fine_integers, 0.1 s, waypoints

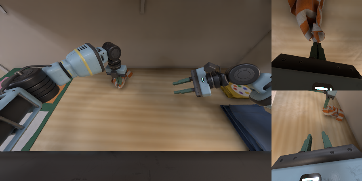R 469 -194 972, 21 77 -60, 94 1 35, 34. L 599 105 874, -4 -5 -100, -22 -97 6, 3. Base. Head 0 52. Camera 189 0 1304, 62 0 -78, 0 -100 0
46920,-19443,97230,-16156,-19324,-11498,3354,59882,10542,87399,30703,-3399,-497,281,0,0,0,-4,8992

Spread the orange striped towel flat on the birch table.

46980,-19417,97196,-16275,-19360,-11452,3354,57318,10007,91369,29844,-2311,-898,183,-11,47,0,-38,9010
